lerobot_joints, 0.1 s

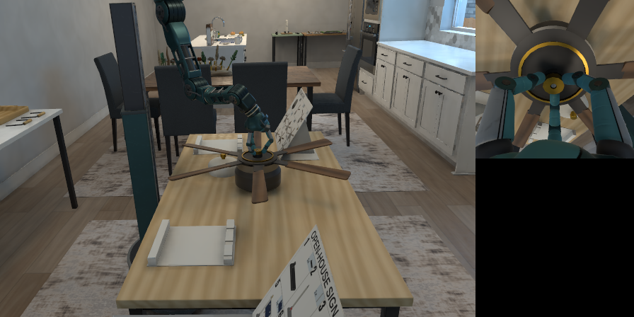R joints 56 19 81 26 -69 138, 371 -357 156, 0 0 -100, -96 28 0, 33, tips 0 -27 151, 20 11 151, -21 12 151. Torso joints 811. Base. Camera 48 -1825 723, 15 92 -37, 98 -18 -3
{"j1.pos": 56.4, "j2.pos": 18.5, "j3.pos": 81.1, "j4.pos": 26.0, "j5.pos": -69.3, "j6.pos": 137.6, "grip.pos": 22, "thumb_x.pos": 0.0, "thumb_y.pos": -27.1, "thumb_z.pos": 151.1, "index_x.pos": 19.9, "index_y.pos": 11.5, "index_z.pos": 150.6, "middle_x.pos": -20.6, "middle_y.pos": 11.9, "middle_z.pos": 150.7, "t1.pos": 811.0, "forward.pos": 0.0, "left.pos": 0.0, "turn_left.pos": 0.0}

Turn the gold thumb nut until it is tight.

{"j1.pos": 56.2, "j2.pos": 18.6, "j3.pos": 81.1, "j4.pos": 25.8, "j5.pos": -69.2, "j6.pos": 138.0, "grip.pos": 30, "thumb_x.pos": 0.0, "thumb_y.pos": -33.6, "thumb_z.pos": 150.2, "index_x.pos": 24.9, "index_y.pos": 14.5, "index_z.pos": 149.7, "middle_x.pos": -26.1, "middle_y.pos": 15.4, "middle_z.pos": 150.3, "t1.pos": 811.0, "forward.pos": 0.0, "left.pos": 0.0, "turn_left.pos": 0.0}
